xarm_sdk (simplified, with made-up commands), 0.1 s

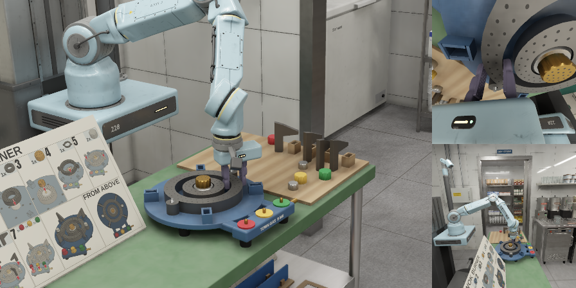R 607 -102 56, 0 -1 -100, -47 -88 1, 30. Base. Camera 1540 -1277 746, -59 72 -37, 78 62 -4
arm.set_servo_cartesian([607.0, -102.3, 56.1, 179.6, 0.1, -28.2])
arm.set_gripper_position(355)
base.move(0.0, 0.0, 0.0)

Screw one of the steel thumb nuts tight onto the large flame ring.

arm.set_servo_cartesian([608.0, -100.4, 76.6, 179.6, 0.1, -25.9])
base.move(0.0, 0.1, 0.0)
